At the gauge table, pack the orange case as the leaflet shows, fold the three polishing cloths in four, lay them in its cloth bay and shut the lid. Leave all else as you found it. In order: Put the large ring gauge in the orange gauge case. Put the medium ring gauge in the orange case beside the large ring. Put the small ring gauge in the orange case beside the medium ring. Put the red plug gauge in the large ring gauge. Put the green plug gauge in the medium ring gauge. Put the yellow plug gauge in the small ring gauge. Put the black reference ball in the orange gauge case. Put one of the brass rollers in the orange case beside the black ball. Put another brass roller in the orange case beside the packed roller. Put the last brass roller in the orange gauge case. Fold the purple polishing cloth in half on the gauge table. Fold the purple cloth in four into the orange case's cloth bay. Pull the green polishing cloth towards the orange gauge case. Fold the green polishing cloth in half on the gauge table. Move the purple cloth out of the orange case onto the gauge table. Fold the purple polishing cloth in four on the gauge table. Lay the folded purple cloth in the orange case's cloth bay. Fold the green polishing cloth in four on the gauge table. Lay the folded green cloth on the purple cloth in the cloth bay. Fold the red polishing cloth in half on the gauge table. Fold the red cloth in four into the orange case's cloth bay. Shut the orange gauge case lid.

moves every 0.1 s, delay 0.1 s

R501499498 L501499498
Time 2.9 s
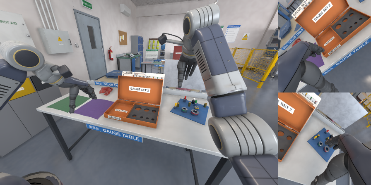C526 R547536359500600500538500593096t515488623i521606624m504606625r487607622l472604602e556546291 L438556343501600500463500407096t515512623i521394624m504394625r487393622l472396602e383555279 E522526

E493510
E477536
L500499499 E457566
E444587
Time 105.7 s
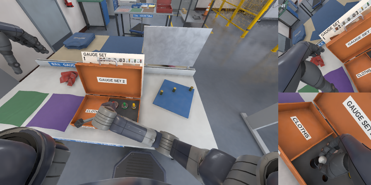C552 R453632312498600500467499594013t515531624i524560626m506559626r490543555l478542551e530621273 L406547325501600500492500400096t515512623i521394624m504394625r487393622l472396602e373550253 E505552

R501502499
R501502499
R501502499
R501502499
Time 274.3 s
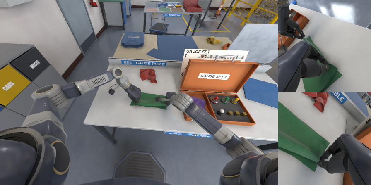C552 R545642338500600500513500599000t516538625i517551626m506545563r490543556l478542551e601609261 L490641341500600500408500540000t515453624i515440626m506455563r490457556l478458551e407582308 E505552

R500507498 L500507499500501501500
R501505499 L500504499
R501503499 L500503498500501500500
L499502499
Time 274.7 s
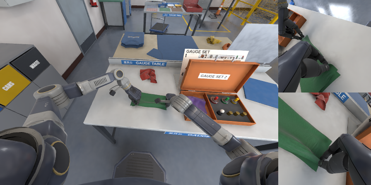C552 R546645337501600500513500599000t516538625i517551626m506545563r490543556l478542551e601610260 L490644341499600500409499542000t515453624i515440626m506455563r490457556l478458551e408582308 E505552

R500500499
hold
hold
R500500498t502528487i505473486m500500501r500500501 Lt503478489i505527488m500501501r500500501
R500499497t501513494i502489495m500499505r500499502l501499503 Lt502494496i503514494m500501505r500501502l500500502
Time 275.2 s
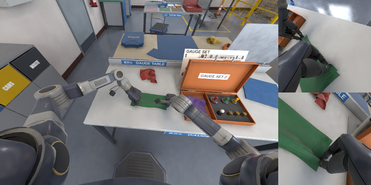C552 R546645337501600500513500599000t516538625i517551626m506545563r490543556l478542551e600610260 L490645341500600500409500543000t515453624i515440626m506455563r490457556l478458551e409583308 E505552

R499499497t499495498i499509499m500501507r500498505l501498507 Lt500513500i500499499m500501508r500501505l501503505
R499500497t499489500i498518501m500499509r500498508l500498505 Lt500520500i499493499m500501509r500502505l501503507
R500500497t499487500i498518499m500499507l500499503 Lt499522500i498490500r500501504l501502506
Ri499512500r500499505l500500502 Lt500513501i499492501
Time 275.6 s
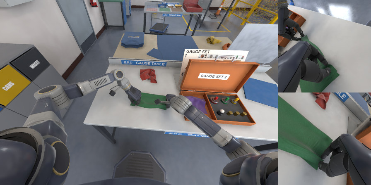C552 R545645336501600500513500599006t515532624i516562626m506544571r490541562l478540557e600611259 L490645341500600500409500543004t515466624i516437625m506456571r490459561l479461557e409583308 E505552

Rt500496500i500502499r500500502 Li500497500m500500502r500500502
R499498499r500500502 Lt500499500r500500502l500500501
R499495499t500501500l501500501 L500496499t500499500i500501500r500500502
R500491499 L500491499r500500502
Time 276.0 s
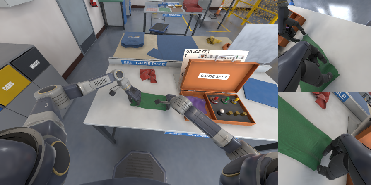C552 R545645336501600500513500599015t515525624i515568625m506543574r490540566l478540558e600611259 L490645341499600500409500543015t515474624i515432625m507457574r490459564l479461559e409582308 E505552

R501486499 L499486499
R502482499l500500501e505493507 L498481499
R503478498e506491509 L497477499r500501501
R503476498e505492509 L496476500
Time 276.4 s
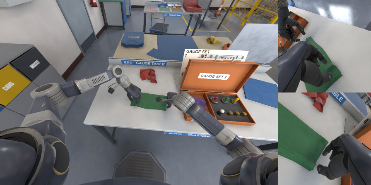C552 R546638336501600500513500599014t515526624i515568625m506543574r490540567l479539559e602609261 L490638341500600500409500542014t515474625i515433625m507457574r490459565l479461559e407580308 E505552

R503480498e504493507 L497480500
R502486499 L498487499
R501493499 L498493499
hold
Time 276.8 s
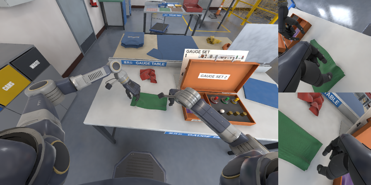C552 R547631336501600500513500599014t515526624i515568625m506543574r490540567l478539560e603606264 L488631341500600500409500542014t515474625i515433625m507457574r490460566l479461559e406576309 E505552

hold
R500500499
B500499500
B504492500
B511479500
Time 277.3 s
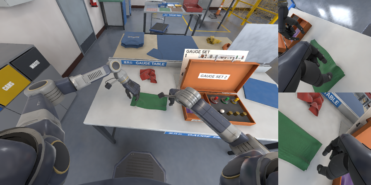C552 R548631336501600500513500599014t515526624i515568625m506543574r490540567l478539560e603606264 L488630341500600500409500542014t515474625i515433625m507457574r490460566l479461559e406576309 E505552

B517466501
R506502502500500501500 B521456501
L505500500 B524452501
B523454500
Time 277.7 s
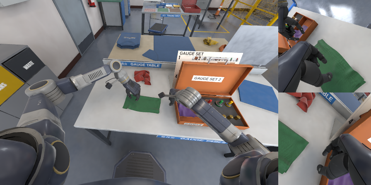C552 R548631336500600500513500599014t515526624i515568625m506543574r490540567l478539560e603606264 L489631341499600500410500543014t515474625i515433625m507457574r490460566l479461559e406576309 E505552

B519462500
R496498497 B513474501
B506489501
hold
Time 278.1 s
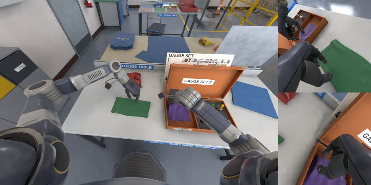C552 R546631335500600500513500599014t515526624i515568625m506543574r490540567l478539560e601606263 L487630340499600500409499542014t515474625i515433625m507457574r490460566l479461559e403576308 E505552

hold
hold
hold
hold
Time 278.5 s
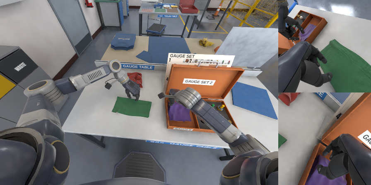C552 R548630336501600500512499599014t515526624i515568625m506543574r490540567l478539560e604606264 L489630341500600500409500542014t515474625i515433625m507457574r490460566l479461559e406576309 E505552

hold
hold
hold
hold
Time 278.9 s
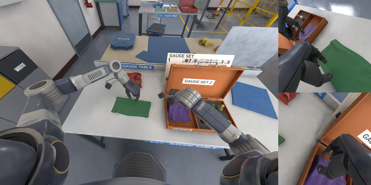C552 R547631335500600500513500599014t515526624i515568625m506543574r490540567l478539560e603606264 L488630341500600500409500543014t515474625i515433625m507457574r490460566l479461559e406576309 E505552

R502500497500496500500t500496500i500504500
R504500495500492500500t500489500i500510500
R506499492500488500500
R507499491500485500500
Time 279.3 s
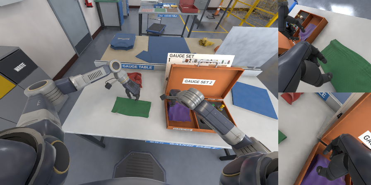C552 R549631334501600500504500600023t515520624i515574625m506543574r490540567l478539560e605605261 L488630341500600500409500542014t515474625i515433625m507457574r490460566l479461559e406576309 E505552

R508500490500484500500
R508500490500483500500
R507500490500483501500e513488481
R507499490500484501500
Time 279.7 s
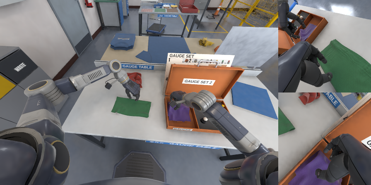C552 R552631330500600500479500598030t515515624i515578625m506543574r490540567l478539560e610603252 L488630341500600500409500543014t515474625i515433625m507457574r490460566l479461559e406576309 E505552

R507500490500484500500
R506500490500483500500
R506500489500483500500
R506500489500484500500
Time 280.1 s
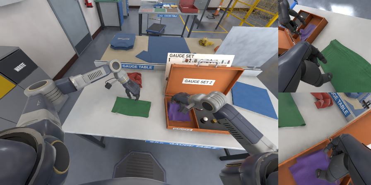C552 R555631326500600501455500589030t515515624i515578625m506543574r490540567l478539560e615597244 L488630341500600500409500542014t515474625i515433625m507457574r490460566l479461559e406576309 E505552

R505501489500484500500
R505501489500484500500
R505502489500483500500
R505502488500483500500e504491495
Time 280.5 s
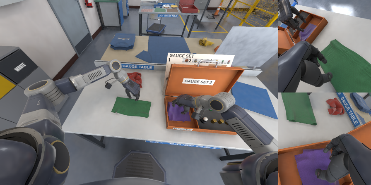C552 R558631322500600501434499576030t515515624i515578625m506543574r490540567l478539560e617594239 L488630341500600500409500543014t515474625i515433625m507457574r490460566l479461559e406576309 E505552

R504503488500484500500
R504504488500484500500
R504505488499483500500
R504506488500483500500
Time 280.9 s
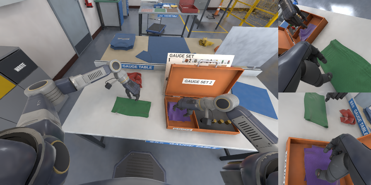C552 R559633317499600500417499556030t515515624i515578625m506543574r490540567l478539560e618591236 L488630341500600500409500543014t515474625i515433625m507457574r490460566l479461559e406576309 E505552

R503507489500483500500
R503509489500484499500
R502513491500486499500
R502517492500488500500
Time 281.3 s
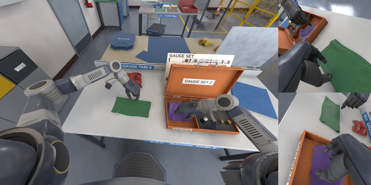C552 R561638312500600500405500532030t515515624i515578625m506543574r490540567l478539560e618592236 L488630341500600500409500542014t515474625i515433625m507457574r490460566l479461559e406576309 E505552

R501516494500490500500e499502504
R501512496500493500500e500500505
R500506498
hold
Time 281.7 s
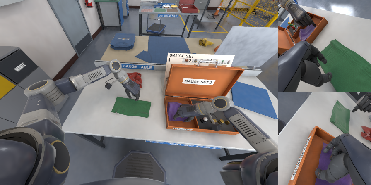C552 R562644310500600500402500521030t515515624i515578625m506543574r490540567l478539560e618592237 L488630341500600500409500542014t515474625i515433625m507457574r490460566l479461559e406576309 E505552

R499500499
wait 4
R499501500
R499502500500501500500
R499502500
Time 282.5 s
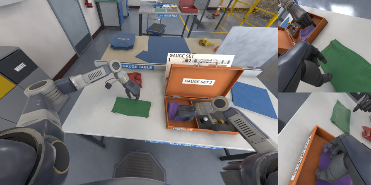C552 R562644310500600500402500522030t515515624i515578625m506543574r490540567l478539560e617593237 L488630341500600500409500543014t515474625i515433625m507457574r490460566l479461559e406576309 E505552

R499502500500501499500
R499502500500501499500
R499501499500501500500
hold
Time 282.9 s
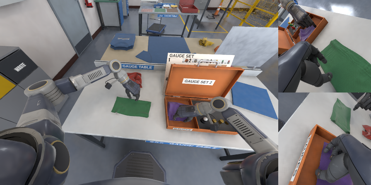C552 R561645311500600500403500523030t515515624i515578625m506543574r490540567l478539560e617593237 L488630341500600500409500543014t515474625i515433625m507457574r490460566l479461559e406576309 E505552

R500500499i499501501
hold
Ri500501501
hold
R500501499
hold
Ri500502500
R500502499
hold
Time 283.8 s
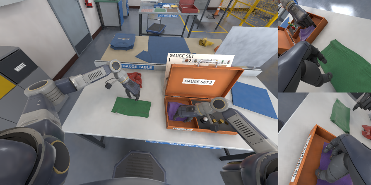C552 R562645311500600500403499524030t515515624i515578626m506543574r490540567l478539560e617594237 L488630341500600500409500542014t515474625i515433625m507457574r490460566l479461559e406576309 E505552

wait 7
R500501499t500492500i500511500
R501501499t500489500i501516499
R503501499500499499500i501517499
R503501499i501512499
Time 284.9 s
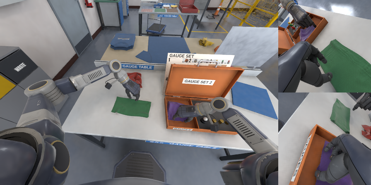C552 R562645311499600500403499524040t515510624i515586626m506543574r490540567l478539560e617594237 L488630341500600500409500543014t515474625i515433625m507457574r490460566l479461559e406576309 E505552

R503501499500499499500
R503501499i500502500
R503501499500499500500i500499500
R503501499t500506500i500493501r500500499
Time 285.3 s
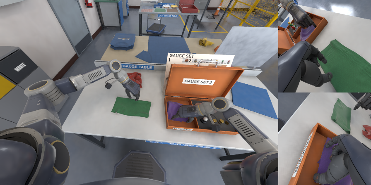C552 R563645311500600500402500522051t515504624i515597625m506543574r490540567l478539560e617593236 L488630341500600500409500542014t515474625i515433625m507457574r490460566l479461559e406576309 E505552

R503502499t501512500i500485502m500500498r500500497l501500498
Rt501519499i500479501m500500497
R501501499499499499500t501514500i501483501m500500497r500500497l501500497
R501502499t500507500i501489500m500500497r500500497
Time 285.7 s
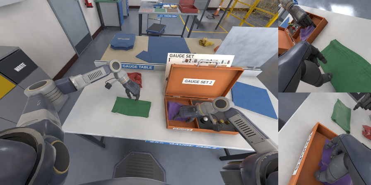C552 R564645311499600501402499521036t515514624i515588626m506543572r490540564l479539558e617593236 L488630341500600500409500543014t515474625i515433625m507457574r490460566l479461559e406576309 E505552

Rt500503500i501493499m500500497r500500497l501500498
Rm500500497r500500497l500500498
Rm500500497r500500497l500500498
Rm500501498r500501498l500501499
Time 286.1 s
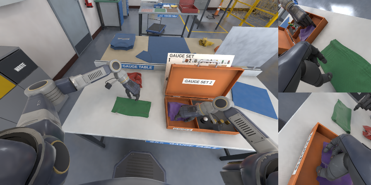C552 R564645311499600500402499521023t515523624i516578625m506543569r490540561l479540555e617593237 L488630341500600500409500542014t515474625i515433625m507457574r490460566l479461559e406576309 E505552

Ri500498500m500501500r500501500
Rt500499500i500499500m500500502r500501502l500500501
Rt500498501i500500501m500500503r500500502l500500502
R501501499t500490501i500506501m500500504r500500502
Rt500483501i500511501m500500505r500499503l500500502
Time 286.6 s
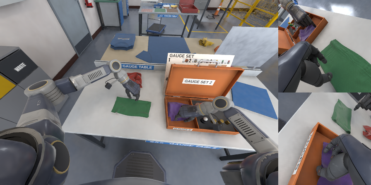C552 R564645311500600500402500521023t515523624i515577625m506544569r490541561l478540555e617593237 L488630341500600500409500543014t515474625i515433625m507457574r490460566l479461559e406576309 E505552

R500501499t500482500i500513500r500499503
Ri500512499r500499503l500500502
Ri500509499r500500502
Ri500506499
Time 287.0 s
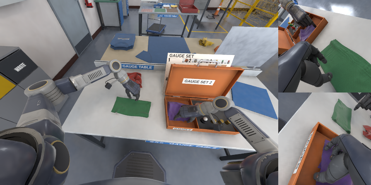C552 R564645310500600500402500521047t515505625i515589625m506544574r490540565l478540557e617593237 L488630341500600500409500543014t515474625i515433625m507457574r490460566l479461559e406576309 E505552

Ri500504500l500499501
Ri500502500
Ri500500501
Rt499501500i500498501l501500501
Rt500507500i501491501m500500499r500500499l501500500
Rt500514500i501484500m500500497r500500497l501500497
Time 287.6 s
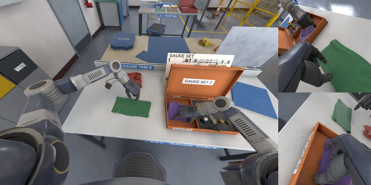C552 R564645310500600500402500521051t515503625i515594625m506544574r490540566l478539559e617593237 L488630341500600500409500543014t515474625i515433625m507457574r490460566l479461559e406576309 E505552

Rt501522499i502476499l501500497
Ri501479499m500500497r500500497
Rt501512498i501486498m500500497r500500497l501500498
Rt500507499i500492499m500500497l500500498
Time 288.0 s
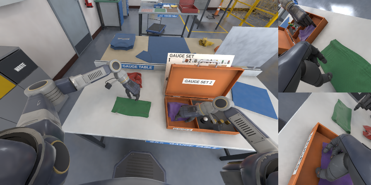C552 R564645310500600500402500521022t516522624i516573625m506544571r490540563l479539557e617593237 L488630341500600500409500543014t515474625i515433625m507457574r490460566l479461559e406576309 E505552

Rt499486501i499515501m500500504r500501504l500500503
Rt499476501i498528500r499501504
Ri499532499l500500503
Ri500526498r500500502l500500502
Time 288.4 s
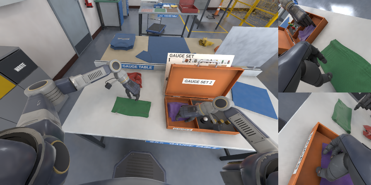C552 R564645310500600500402500521031t515515625i515579625m507543572r490540564l479539558e617593237 L488630341500600500409500542014t515474625i515433625m507457574r490460566l479461559e406576309 E505552

Rt500496500i501514498
Ri500505499
Ri500499500
Ri500495501
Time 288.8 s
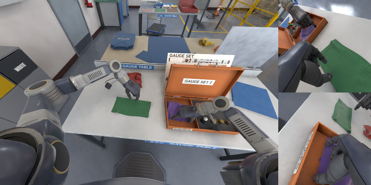C552 R564645310500600499402500521056t515503624i515604623m506544574r490540566l479539560e617593237 L488630341500600500409500543014t515474625i515433625m507457574r490460566l479461559e406576309 E505552

Ri500491502
Ri500489502
Ri500490502
Ri500491501
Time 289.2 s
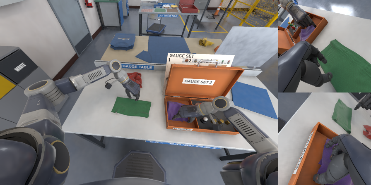C552 R564645310500600500402500521052t515503624i515595625m506544574r490540566l479539560e617593237 L488630341500600500409500543014t515474625i515433625m507457574r490460566l479461559e406576309 E505552

hold
Ri500494500
hold
Ri501497500
hold
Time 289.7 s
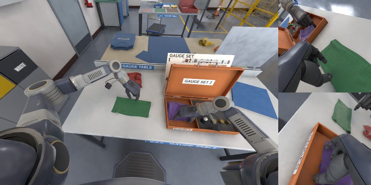C552 R564645310500600500402500521048t515503624i515588625m506544574r490540566l479539560e617593237 L488630341500600500409500542014t515474625i515433625m507457574r490460566l479461559e406576309 E505552

Ri501499500
hold
Ri500500501
Ri500500501
Ri500501501
Rt500502500i500498500
R500495500500503500500t500511500i500491499 L497500499
R501488500500506500500t500512500 L494500499500499500500
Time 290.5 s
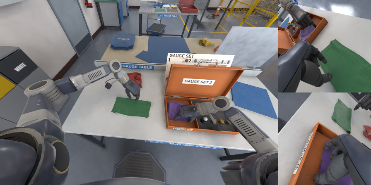C552 R564645310500600500402500521048t515503624i515589626m506544574r490540566l479539560e617593237 L488630341500600500409500543014t515474625i515433625m507457574r490460566l479461559e406576309 E505552

R503486500501510499500t500511500i500490500 L490500499
R504489500501513499500t500510500i500488500 L487500499500499500500
R504493500500515500500t500509500i500488500 L486501499500498500500
R505495501500516500500t500509500i500492500 L487502499500498500500
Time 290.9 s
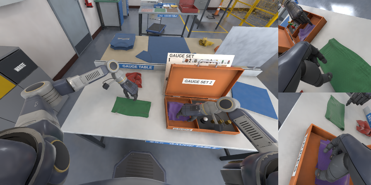C552 R566640311500600500407500537026t515518625i515574626m506544574r490540566l479539560e617592231 L484631341499600500409500541014t515474625i515433625m507457574r490460566l479461559e402577306 E505552

R506496502500516500500t500509500i500495500e499498489 L488502499500498500500
R506496502500516500500t500503499i500495499l500500499 L488502499500498500500
R506496501500516500500t500501500i500498500l500500499 L488503499500497500500
R506497502500517500500t500504499i500495499 L488504499e492500493
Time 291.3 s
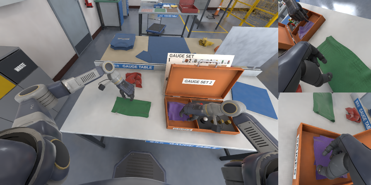C552 R568639312500600500417500556014t515526624i515567625m507544574r490540566l479539560e617592227 L479632341500600500408500538014t515474625i515433625m507457574r490460566l479461559e399578303 E505552

R506498502500517500500t501514497i502487497m500500498r500500497l500500498 L489504499500498500500
R506498502500517500500t500501500i500499500m500500501r499500500l500500501 L490504499500497500500
R507499501500517500500t500498501i500504501l500500501 L490504499500497500500
R506499501501517500500i499508502r500500501 L490504498501497500500
